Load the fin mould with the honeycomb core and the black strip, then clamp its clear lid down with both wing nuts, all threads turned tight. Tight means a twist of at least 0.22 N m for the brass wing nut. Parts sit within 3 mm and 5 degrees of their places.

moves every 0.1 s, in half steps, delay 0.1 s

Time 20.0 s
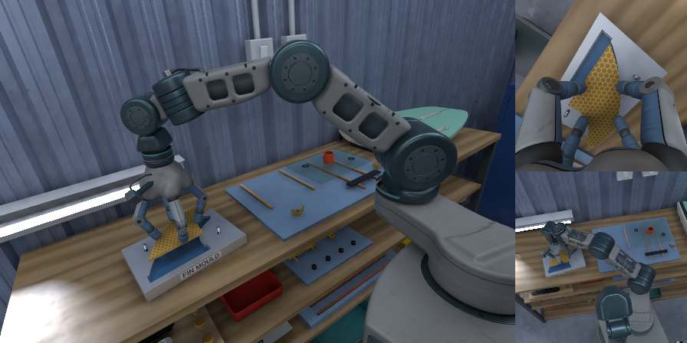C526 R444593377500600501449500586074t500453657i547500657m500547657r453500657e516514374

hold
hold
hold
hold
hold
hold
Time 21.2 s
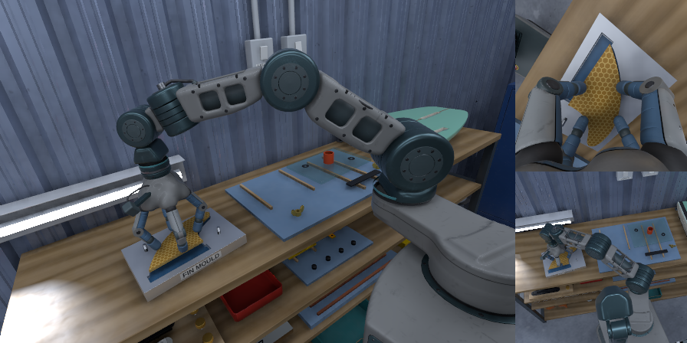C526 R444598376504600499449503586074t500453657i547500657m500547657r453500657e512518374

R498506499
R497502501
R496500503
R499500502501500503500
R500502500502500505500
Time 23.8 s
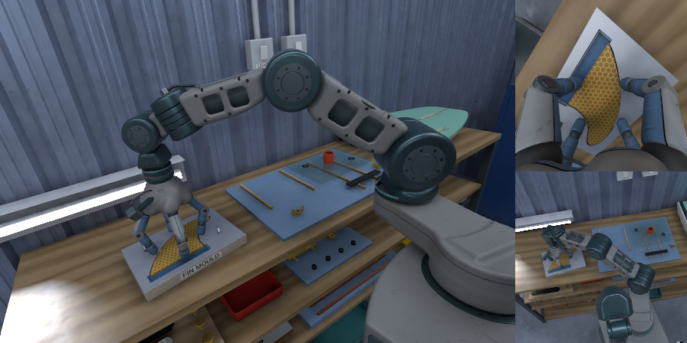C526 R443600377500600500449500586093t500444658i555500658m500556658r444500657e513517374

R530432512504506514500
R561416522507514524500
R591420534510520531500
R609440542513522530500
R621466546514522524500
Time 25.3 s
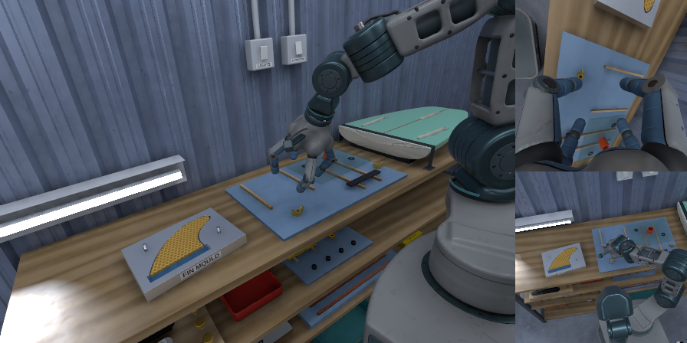C526 R521578409476590536497463593092t500444658i555500658m500555658r444500657e599490368

R622504552508522486500
R622504552507522488500
R620506551506522490500
R615510548505520496500
R605512545503516502500
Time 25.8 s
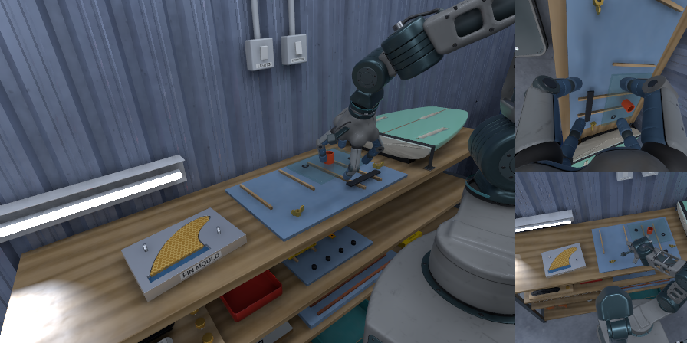C526 R558579425495590544513457589092t500444658i555500658m500555658r444500657e615490359

R580510533501512503500
R550506521501508503500
R524504511
hold
hold
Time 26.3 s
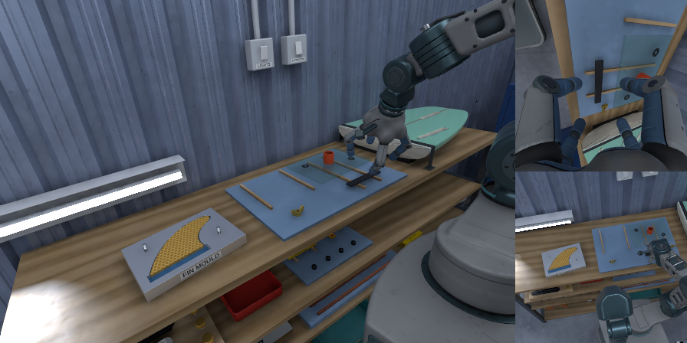C526 R574581431496589545521456587092t500444658i555500658m500555658r444500657e618490354

hold
hold
hold
R498508508491500500500t500512500i488500500m500488500r512500500
R498520515480500498500
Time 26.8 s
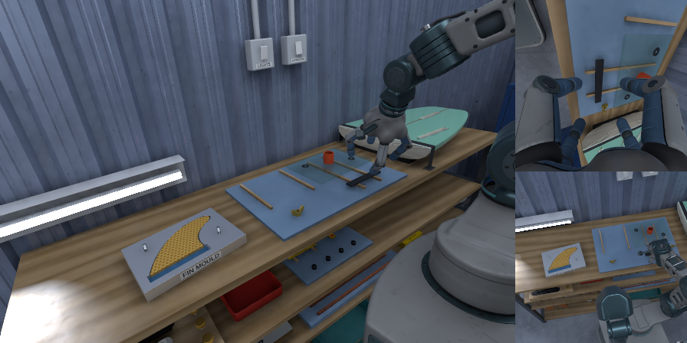C526 R574581431496589545521457588092t500444658i555500658m500555658r444500657e618490355

R496526523476500498500t500512500i488500500m500488500r512500500
R498530524473500499500t500513500i487500500m500487500r512500500
R498532524470500500500t500508500i492500500m500492500
R497532526470500497500t500505498i493500498m500493498r507500498
R497532526471500498500t500504500i495500500m500495500r504500500
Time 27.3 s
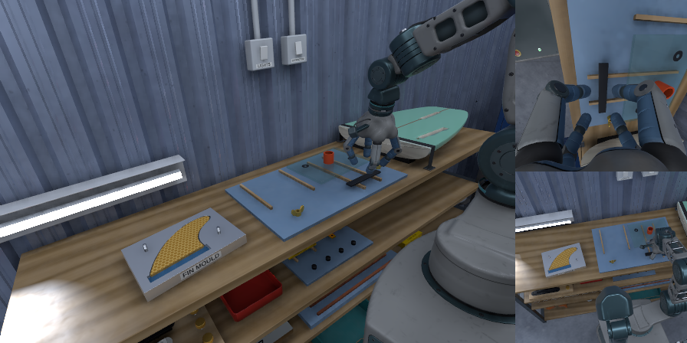C526 R573589437498598521520480596055t500463658i538500658m500537658r462500658e607490367

R498532524473500499500t500505499i494500499m500494499r505500499
R500536521478500499500t500509498i488500497m500488497r511500497e477524565
R498540515483500497500t500501500i498500500m500498500r502500500e482524554
R499534506491500500500t500498501i502500501m500502501r499500501e490518535
R499526502
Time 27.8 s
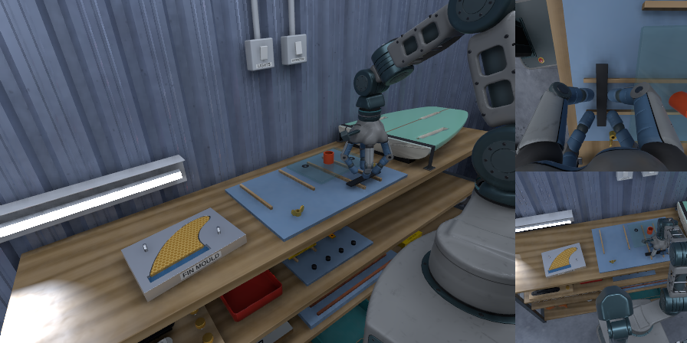C526 R573599442500600500520500598040t500470656i529500656m500529656r470500656e599495385

R500514500
R500504500
hold
hold
hold
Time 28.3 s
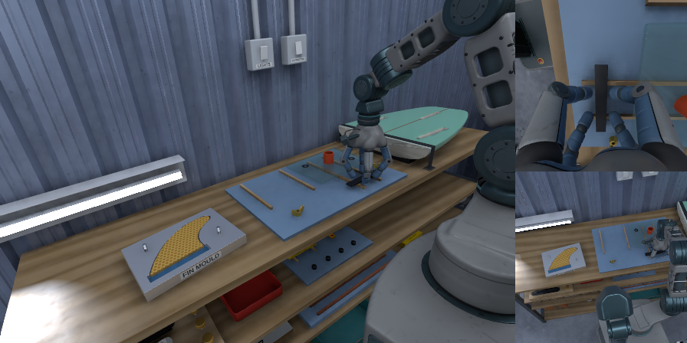C526 R573602442500600500520500598047t500467658i533500657m500533658r467500657e599496388

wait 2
Rt500512500i488500500m500488500r511500500
hold
Rt500513500i488500500m500487500r512500500
Rt500511500i488500500m500488500r512500500
Rt500506500i494500500m500494500r510500500
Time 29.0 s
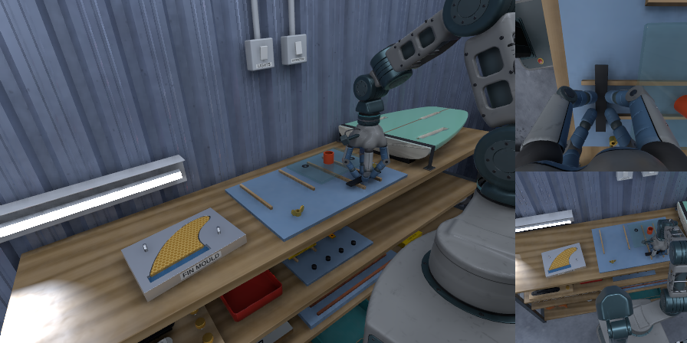C526 R573602442500600500520500598023t500479658i522500658m500521658r478500657e599496388

Ri494500499m500493499r505500499
R500504500t500505497i494500497m500493497r505500497
Rt500510495i487500493m500486493r512500493
Rt500514493i480500489m500480489r519500490
Rt500515492i479500488m500479488r520500489
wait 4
R500490500
R498472499
R490444494
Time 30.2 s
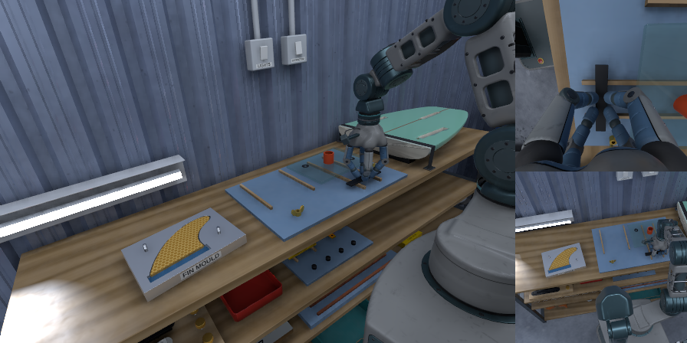C526 R573601442500600500520500598020t500481658i520500658m500519659r480500658e599496387

R480426487504500500500
R458432472516500504500
R439452457529498509500
R428472449536498513500
R424484447538498514500
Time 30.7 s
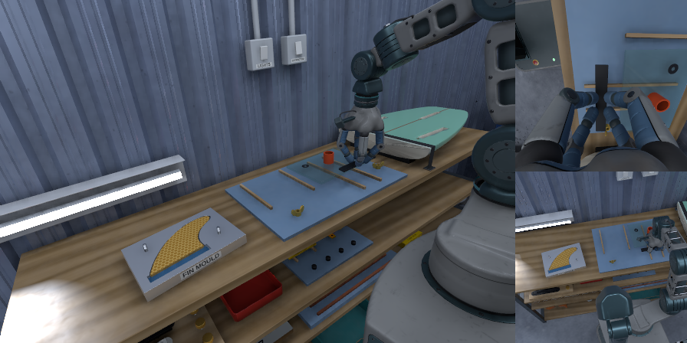C526 R562584435495599516520486597020t500481658i520500658m500519659r480500658e604490369

R414492441535496515500
R403494435526496515500
R396494431513494514500
R394496432500494512500
R394498432494494510500e455504516
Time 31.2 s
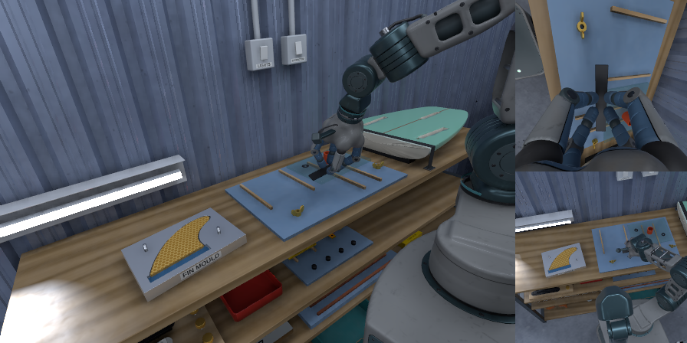C526 R539582420482591538520466592020t500481658i520500658m500519659r480500658e606489365

R394498432490494510500
R396498431490492510500
R395498435491492511500
R395498435491494511500
R396498431490494513500
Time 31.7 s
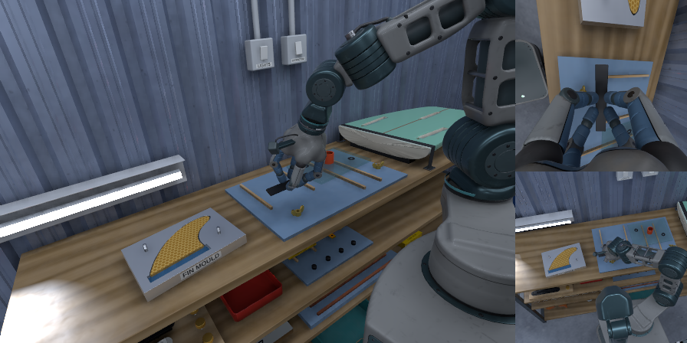C526 R510581402472591530518474595020t500481658i520500658m500519659r480500658e591490370

R395498433490492513500
R395498433490492510500
R395500435488494500500
R396504436485496490500
R405508445483496477500
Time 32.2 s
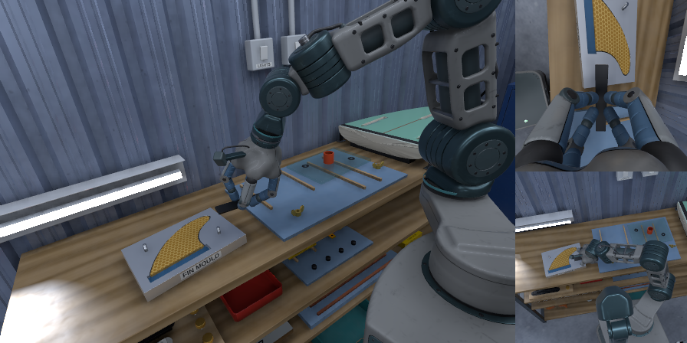C526 R482581383464591519514485598020t500481658i520500658m500519659r480500658e571493371

R417510452482496467500
R421520454483496465500e365550496
R419530453483498468500e361560496
R424538456489500475500e377560491
R435540461493500484500e401550489
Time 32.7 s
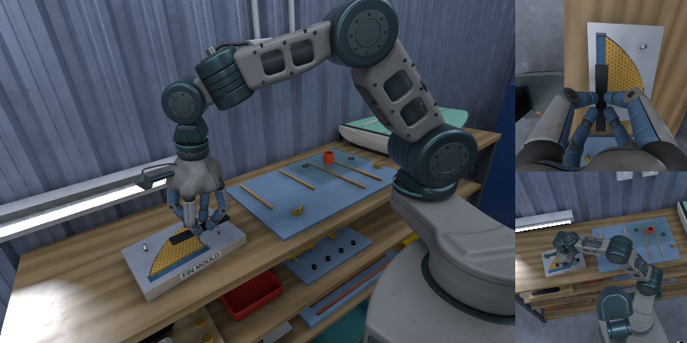C526 R459586368491600503509497600020t500481658i520500658m500519659r480500658e535504370

R455532470496500491500
R471520482497500496500
R486510492
hold
hold
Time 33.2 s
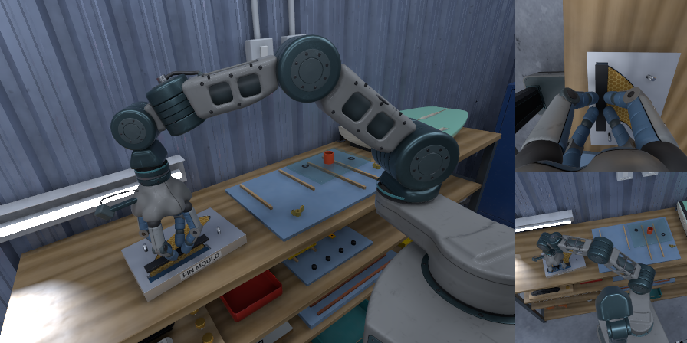C526 R448593361501600500509500600020t500481658i520500658m500519659r480500658e518513367

hold
hold
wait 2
R498508499507500504500
R497518498511498509500
R500522496512498511500
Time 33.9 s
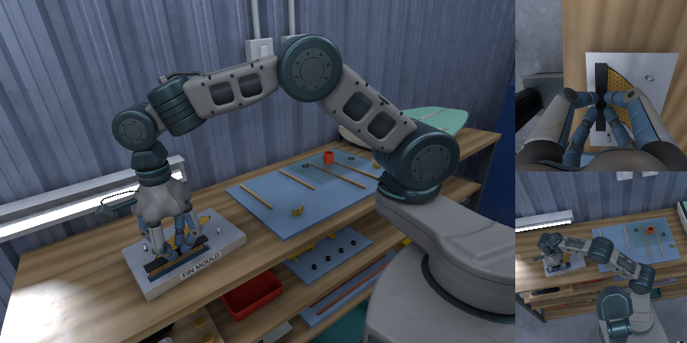C526 R448594361499600501509499600020t500481658i520500658m500519659r480500658e518513367

R503520499509500509500
R503514499505500507500
R503510499
R504504500500500500500
R504502500
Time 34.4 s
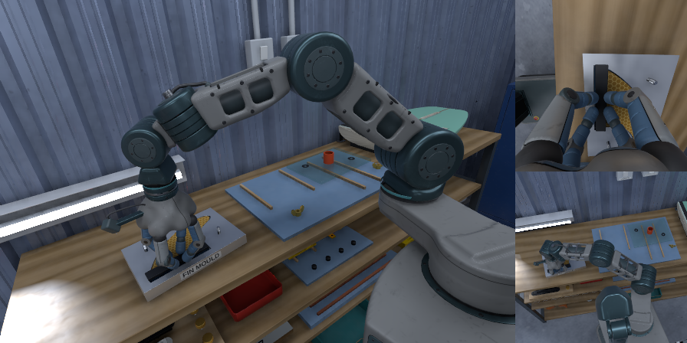C526 R448599361492599508508493599020t500481658i520500658m500519659r480500658e521512364

R503502499499500497500
R503502499496500495500
R499502502493500492500
R498502503491500491500
R496502503493500492500
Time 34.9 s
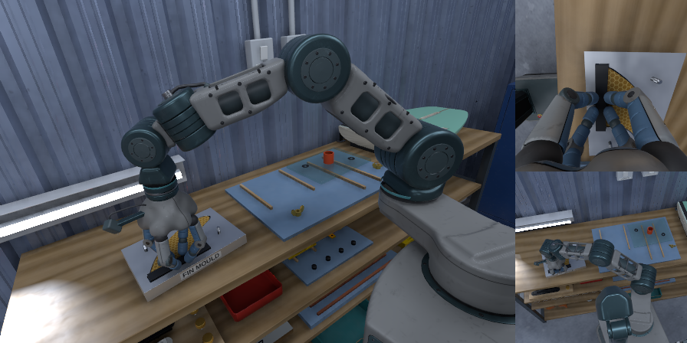C526 R449599361497600504508496600019t500481658i520500658m500519659r480500658e519514366

R496502503495500493500
hold
hold
hold
R500494500
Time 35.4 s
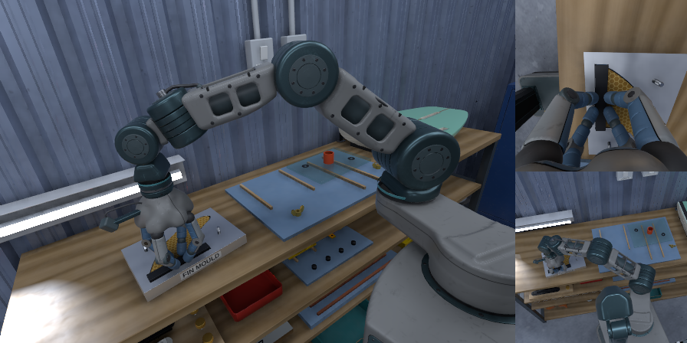C526 R448599361500600501508499600019t500481658i520500658m500519659r480500658e517515367

R500484500
R500476500
R501478498
R500486500
hold
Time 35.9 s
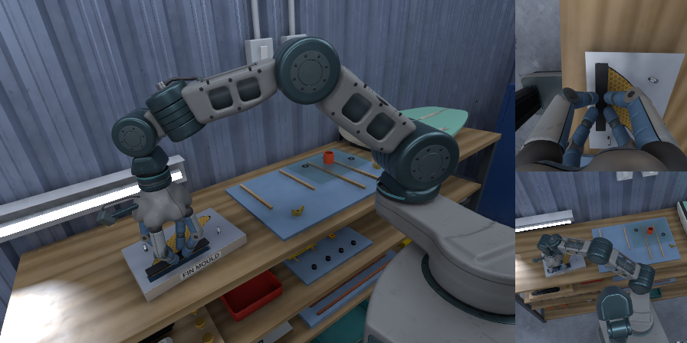C526 R448595361501600501508499600019t500481658i520500658m500519659r480500658e518513367

hold
hold
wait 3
R499504497503500506500
R499508497508500511500
R500512496508500511500
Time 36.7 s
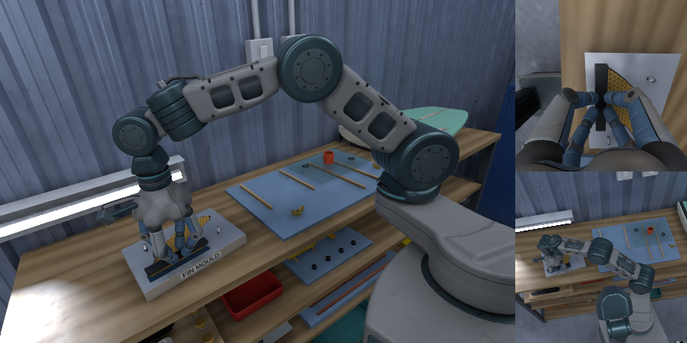C526 R448596361498600503508497600019t500481658i520500658m500519659r480500658e518513366

R501516498507500508500
R500514500506500506500
R503510499
hold
R506502501
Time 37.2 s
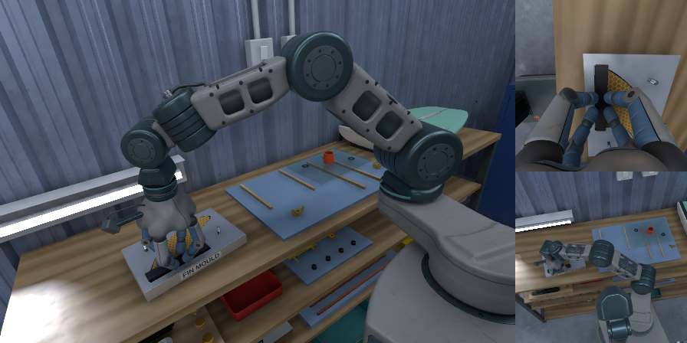C526 R448599361493599508508493599019t500481658i520500658m500519659r480500658e521512364

R504500500497500498500
R502500501496500495500
R499502502493500492500
R497504501491500491500
R498504503493500492500
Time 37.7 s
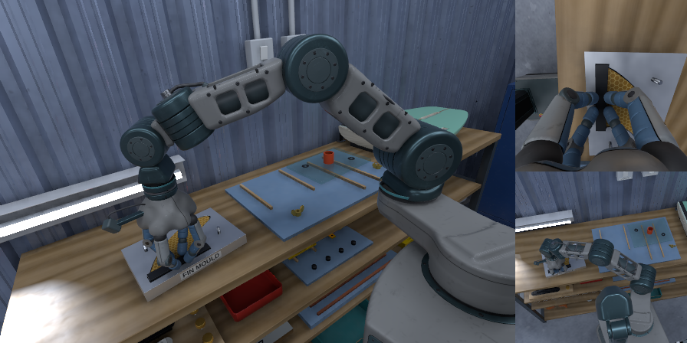C526 R449599361497600504508497600019t500481658i520500658m500519659r480500658e520513365

R498504503495500493500
hold
hold
hold
R500496500
R500486500
